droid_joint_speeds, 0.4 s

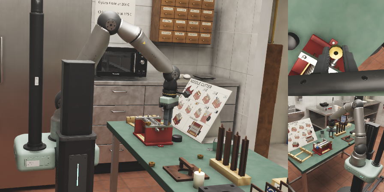R joints 125 20 28 113 -12 50 -128, -50 -440 977, 0 0 -100, -61 79 1, 23. Torso joints 510. Camera -1562 329 1407, 90 -38 -18, -38 -92 7

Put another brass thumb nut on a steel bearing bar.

[-0.04, 0.19, 0.39, -0.25, -0.24, 0.19, -0.96, 1.00, 0.001]
